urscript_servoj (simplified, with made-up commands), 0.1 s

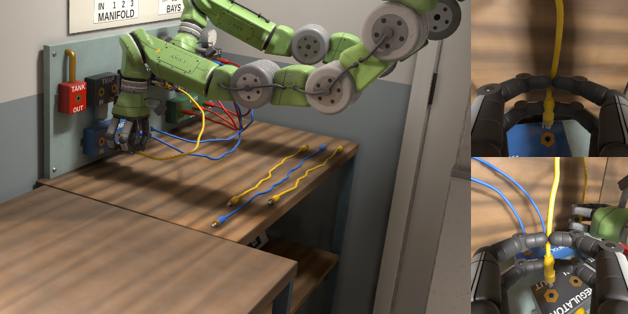R joints -14 47 33 31 73 -125 -24, 663 75 178, 2 50 -87, -2 87 50, 0, tips 18 -9 130, 18 7 129, -18 11 128, -18 -13 129. L joints 2 39 32 32 40 -128 -48, 664 247 53, 0 11 -99, 1 99 11, 0, tips 18 9 130, 18 -6 129, -18 -12 129, -18 11 129. Torso joints 690. Base. Camera -218 1524 589, 40 -86 -32, -89 -45 9
right: servoj([-0.2488, 0.8228, 0.5846, 0.5376, 1.2763, -2.1834, -0.4241])
right: rq_move(255)
right: set_thumb([0.018, -0.009, 0.130])
right: set_index([0.018, 0.007, 0.129])
right: set_middle([-0.018, 0.011, 0.128])
right: set_ring([-0.018, -0.013, 0.129])
left: servoj([0.0388, 0.6754, 0.5546, 0.5644, 0.6935, -2.2423, -0.8364])
left: rq_move(255)
left: set_thumb([0.018, 0.009, 0.130])
left: set_index([0.018, -0.006, 0.129])
left: set_middle([-0.018, -0.012, 0.129])
left: set_ring([-0.018, 0.011, 0.129])
set_torso([0.690])
set_base([0.000, 0.000, 0.0000])

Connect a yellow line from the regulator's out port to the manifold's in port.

right: servoj([-0.2479, 0.8484, 0.5535, 0.5256, 1.2667, -2.1658, -0.4364])
right: set_thumb([0.018, 0.010, 0.115])
right: set_index([0.018, -0.021, 0.107])
right: set_middle([-0.018, -0.014, 0.109])
right: set_ring([-0.018, 0.015, 0.108])
left: servoj([0.0384, 0.6973, 0.5368, 0.5429, 0.6779, -2.2170, -0.8415])
left: set_thumb([0.018, -0.009, 0.115])
left: set_index([0.018, 0.021, 0.106])
left: set_middle([-0.018, 0.016, 0.109])
left: set_ring([-0.018, -0.016, 0.109])
set_torso([0.693])
set_base([0.000, 0.000, 0.0001])
